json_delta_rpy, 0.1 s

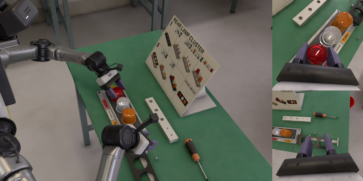R 499 -329 1061, 70 16 -70, 23 -97 0, 36. L 555 93 892, 36 -62 -70, -87 -50 0, 56. Base. Camera 169 -932 1979, 30 65 -70, 91 -41 1

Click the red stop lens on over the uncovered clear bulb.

{"left": {"grip": 0.74}}
